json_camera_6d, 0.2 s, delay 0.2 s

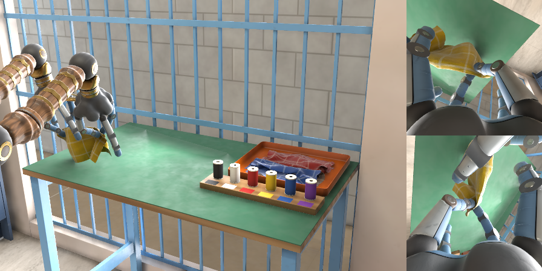R -348 -11 1584, 2 68 73, 79 -45 41, 0, tips 0 -11 175, 116 0 177, 0 8 173, -116 0 177. L -487 -15 1664, 28 89 37, -77 43 -46, 0, tips 0 12 178, 116 0 177, 0 -6 174, -116 0 176. Base. Camera 618, -2 -94 -33
{"right": {"position": [-0.348, -0.011, 1.584], "rotation": [-0.610, -0.570, 0.551, 0.792, -0.455, 0.407], "gripper": 0.000, "thumb": [0.000, -0.011, 0.175], "index": [0.116, 0.000, 0.177], "middle": [0.000, 0.008, 0.173], "ring": [-0.116, 0.000, 0.177]}, "left": {"position": [-0.487, -0.015, 1.664], "rotation": [0.571, 0.156, -0.806, -0.773, 0.432, -0.464], "gripper": 0.000, "thumb": [0.000, 0.012, 0.178], "index": [0.116, 0.000, 0.177], "middle": [0.000, -0.006, 0.174], "ring": [-0.116, 0.000, 0.176]}, "base": [0.000, 0.000, 0.000]}

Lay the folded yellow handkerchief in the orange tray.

{"right": {"position": [-0.343, -0.024, 1.587], "rotation": [-0.649, -0.506, 0.568, 0.758, -0.496, 0.424], "gripper": 0.000, "thumb": [0.000, 0.004, 0.164], "index": [0.116, 0.000, 0.177], "middle": [0.000, -0.015, 0.156], "ring": [-0.115, 0.000, 0.177]}, "left": {"position": [-0.483, -0.039, 1.668], "rotation": [0.582, 0.170, -0.795, -0.755, 0.476, -0.450], "gripper": 0.000, "thumb": [0.000, -0.010, 0.162], "index": [0.117, 0.000, 0.177], "middle": [0.000, 0.019, 0.155], "ring": [-0.116, 0.000, 0.177]}, "base": [0.000, 0.000, 0.000]}
